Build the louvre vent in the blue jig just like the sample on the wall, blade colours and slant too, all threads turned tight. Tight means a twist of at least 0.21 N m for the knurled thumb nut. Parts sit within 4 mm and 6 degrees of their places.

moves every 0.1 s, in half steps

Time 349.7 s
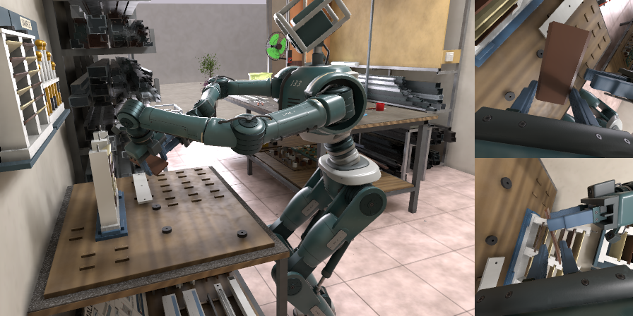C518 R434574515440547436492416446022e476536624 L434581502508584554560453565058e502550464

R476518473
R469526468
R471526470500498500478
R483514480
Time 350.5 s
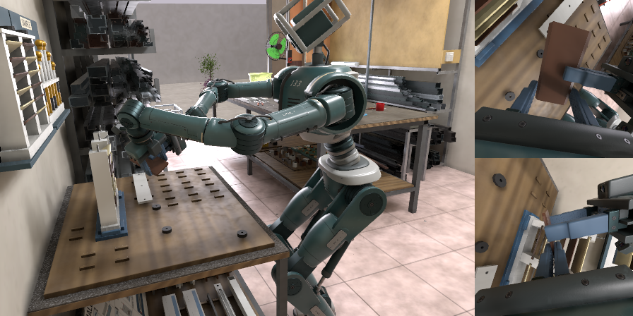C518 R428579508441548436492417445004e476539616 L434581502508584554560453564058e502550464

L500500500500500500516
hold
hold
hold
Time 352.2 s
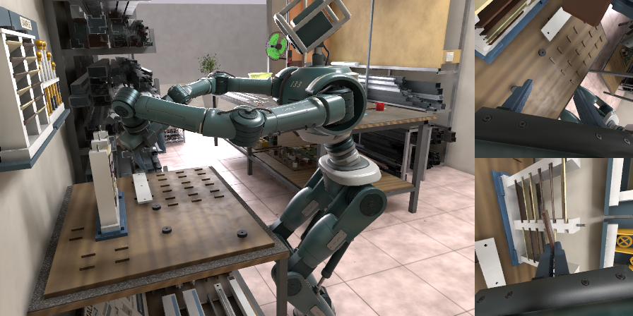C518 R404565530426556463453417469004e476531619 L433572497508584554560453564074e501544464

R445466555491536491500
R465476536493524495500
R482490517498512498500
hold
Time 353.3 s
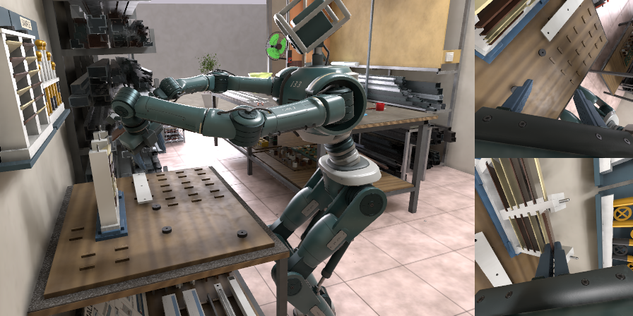C518 R397561537423558473446418480004e477529617 L433572497508584554560453564074e501544464

hold
R494502499498500500500
R486506498
R481512495
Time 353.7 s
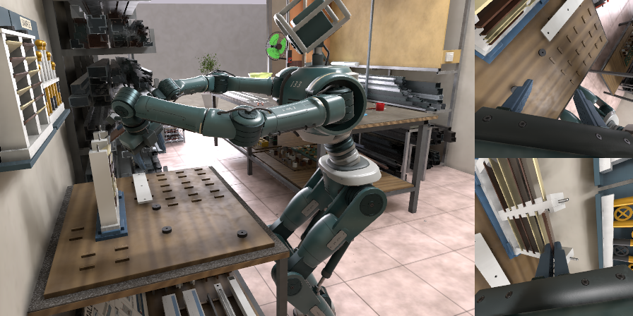C518 R396562536423557472446418480004e476530617 L433572497508584554560453564074e501544464

R477514495
R475516492
R470520490
R466526489
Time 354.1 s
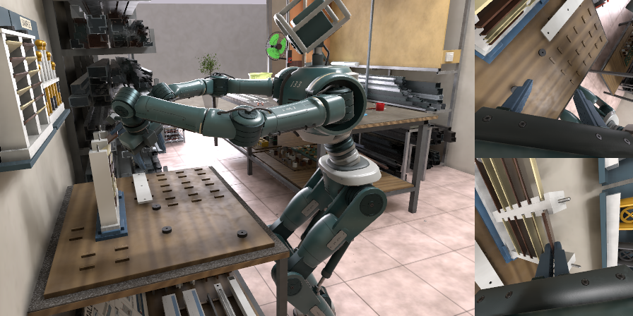C518 R390566534423557472446418480004e476533612 L433572497508584554560453564074e501544464

R464528489
R470522488
R481516493
R490508498
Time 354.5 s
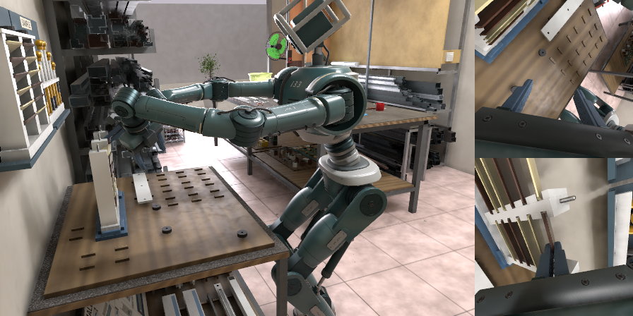C518 R384570533423557472446418480004e477536604 L433572497508584554560453564074e501544464

hold
R500500500
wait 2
R500500500
R500500500500502498510
R500500500500502498509
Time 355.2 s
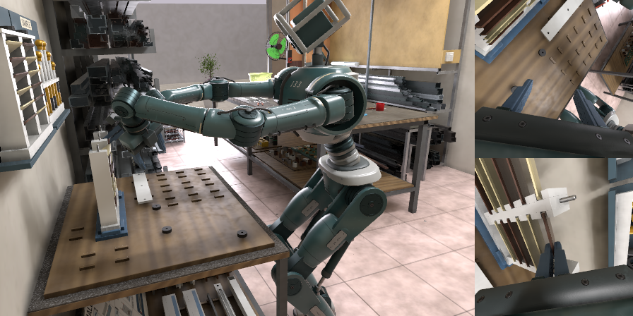C518 R384570533423557473446418480004e477536603 L433572497508584554560453564074e501544464

R500500500500500500500
hold
hold
R502500500
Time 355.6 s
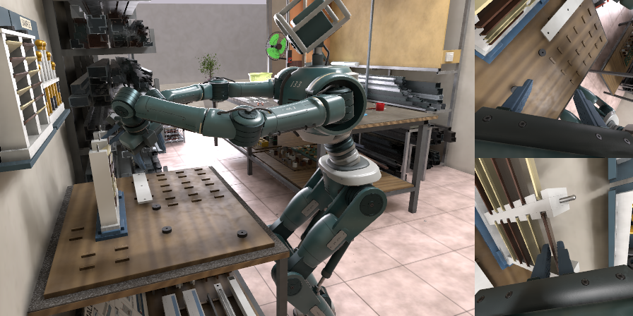C518 R384570532423557472446418480013e477536603 L433572497508584554560453564074e501544464

R510492502
R525480508
R537470515
R541468516
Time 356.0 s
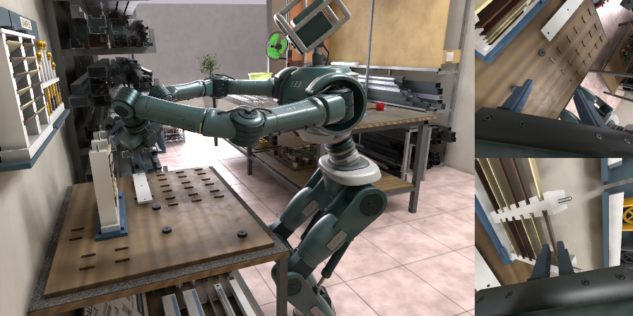C518 R390566535423557473446418481013e476534609 L433572497508584554560453564074e501544464

R532478511
hold
R504498499
hold
hold
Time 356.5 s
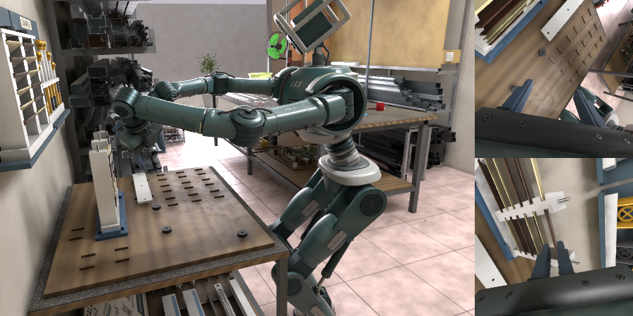C518 R393564536423557473446418480013e476532614 L433572497508584554560453564074e501544464

hold
R513500508
R533500519
R560500538
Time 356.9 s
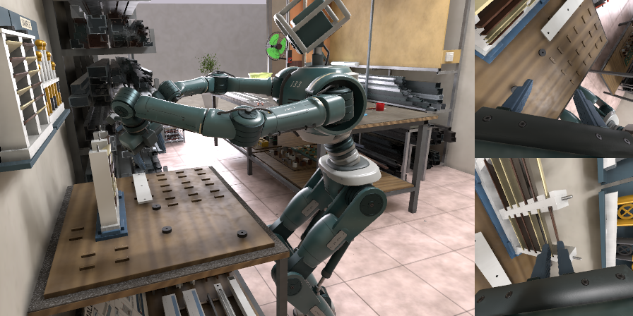C518 R398564538423557472446418481013e476531617 L433572497508584554560453564074e501544464

R582500551
R596498559
R600500562
R600500560e524490579
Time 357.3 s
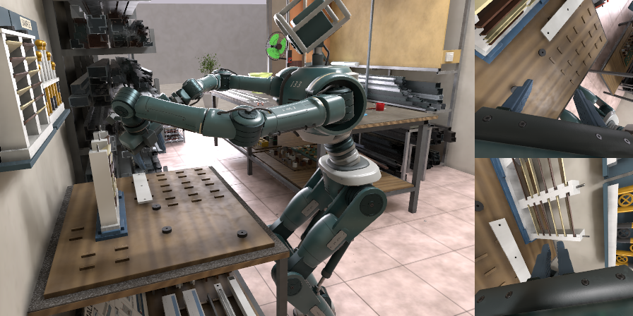C518 R417564550423557472446418481013e479530636 L433572497508584554560453564074e501544464

R595500557e527486573
R573500544
R549502529
R522502513
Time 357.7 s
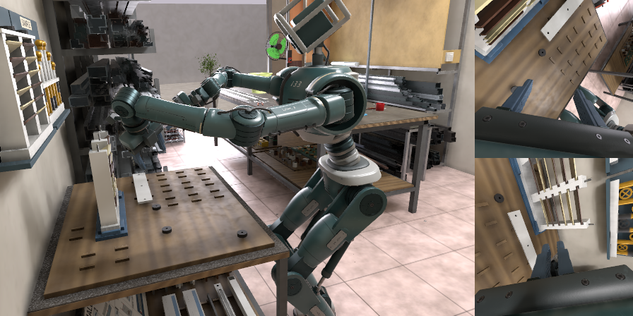C518 R431564559423557472446418481013e484528648 L433572497508584554560453564074e501544464

hold
hold
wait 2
B500499495
B500495482
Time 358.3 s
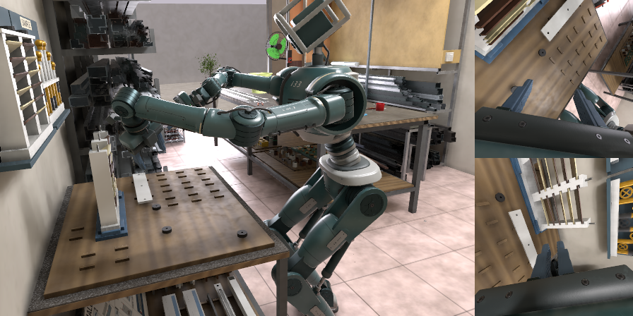C518 R431564559423558473446418481013e484528649 L433572497508584554560453564074e501544464

B500490463
R501500504 B501485447
B501482438
B500482438
